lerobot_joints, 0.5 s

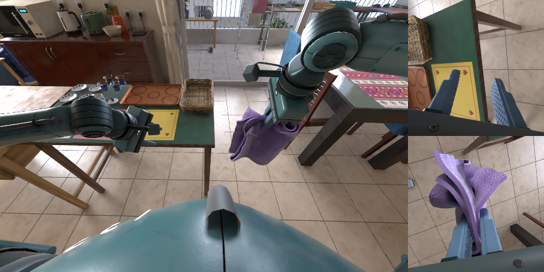R joints 107 45 -92 122 90 -85 -14, 416 -133 1123, 27 5 -96, 96 2 27, 11. L joints 79 68 -87 138 53 -66 -34, 417 193 1032, 54 -20 -82, -76 29 -58, 42. Torso joints 465. Base. Head 5 48. Camera 108 7 1391, 67 6 -74, 9 -100 0
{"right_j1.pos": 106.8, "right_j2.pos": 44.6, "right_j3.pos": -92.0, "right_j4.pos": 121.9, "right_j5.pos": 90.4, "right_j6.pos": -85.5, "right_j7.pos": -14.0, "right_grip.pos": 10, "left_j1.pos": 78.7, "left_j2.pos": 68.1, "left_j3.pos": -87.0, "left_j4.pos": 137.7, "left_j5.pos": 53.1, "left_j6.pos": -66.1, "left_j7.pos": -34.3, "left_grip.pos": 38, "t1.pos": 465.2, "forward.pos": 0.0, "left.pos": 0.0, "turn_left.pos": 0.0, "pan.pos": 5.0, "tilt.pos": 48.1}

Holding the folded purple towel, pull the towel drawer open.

{"right_j1.pos": 106.8, "right_j2.pos": 44.5, "right_j3.pos": -92.0, "right_j4.pos": 121.9, "right_j5.pos": 90.4, "right_j6.pos": -85.5, "right_j7.pos": -13.7, "right_grip.pos": 6, "left_j1.pos": 78.7, "left_j2.pos": 68.1, "left_j3.pos": -87.0, "left_j4.pos": 137.6, "left_j5.pos": 53.1, "left_j6.pos": -66.1, "left_j7.pos": -34.4, "left_grip.pos": 38, "t1.pos": 465.3, "forward.pos": -1.3, "left.pos": 8.5, "turn_left.pos": 0.0, "pan.pos": 4.9, "tilt.pos": 48.0}
